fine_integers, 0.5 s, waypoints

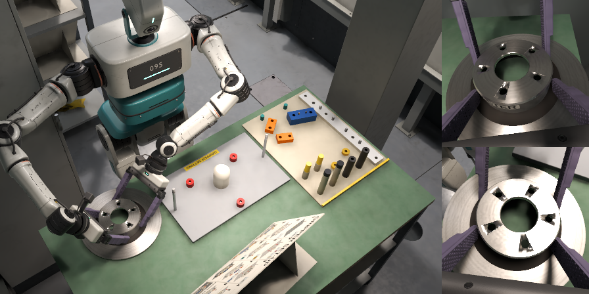R 438 -357 29, -13 51 -85, 97 25 0, 128. L 418 -281 27, 19 -71 -67, -97 -26 0, 127. Base. Camera 1218 -507 1414, -49 36 -79, 56 83 3
43833,-35743,2871,-16341,-21057,-4697,12800,41802,-28081,2734,19787,-15193,8767,12716,0,0,0

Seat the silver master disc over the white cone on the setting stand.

43441,-34180,2859,-15987,-20914,-4789,11800,42102,-29079,2899,19688,-15098,8929,11780,-4,11,1
